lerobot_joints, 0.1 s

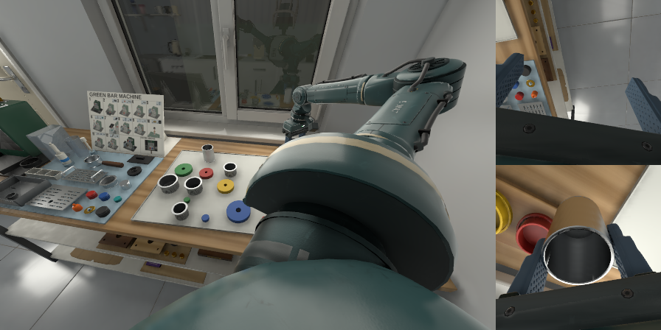R joints 55 117 -77 89 106 -72 0, 197 -668 131, 0 0 -100, 48 88 0, 60. L joints 121 13 -99 73 -60 97 -121, 480 31 352, 0 0 -100, 0 100 0, 110. Torso joints 320. Base. Head -60 40. Camera 72 -74 518, 38 -66 -64, -87 -50 0
{"right_j1.pos": 55.5, "right_j2.pos": 116.6, "right_j3.pos": -77.5, "right_j4.pos": 89.2, "right_j5.pos": 105.7, "right_j6.pos": -71.5, "right_j7.pos": 0.2, "right_grip.pos": 55, "left_j1.pos": 121.2, "left_j2.pos": 12.7, "left_j3.pos": -99.2, "left_j4.pos": 72.6, "left_j5.pos": -60.4, "left_j6.pos": 97.3, "left_j7.pos": -120.6, "left_grip.pos": 100, "t1.pos": 320.1, "forward.pos": 0.0, "left.pos": 0.0, "turn_left.pos": 0.0, "pan.pos": -59.9, "tilt.pos": 40.1}

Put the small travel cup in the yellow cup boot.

{"right_j1.pos": 56.8, "right_j2.pos": 118.5, "right_j3.pos": -80.5, "right_j4.pos": 81.8, "right_j5.pos": 108.5, "right_j6.pos": -72.5, "right_j7.pos": -9.7, "right_grip.pos": 45, "left_j1.pos": 121.2, "left_j2.pos": 12.6, "left_j3.pos": -99.2, "left_j4.pos": 72.6, "left_j5.pos": -60.4, "left_j6.pos": 97.3, "left_j7.pos": -120.6, "left_grip.pos": 100, "t1.pos": 320.1, "forward.pos": 0.0, "left.pos": 0.1, "turn_left.pos": 0.0, "pan.pos": -59.9, "tilt.pos": 40.0}
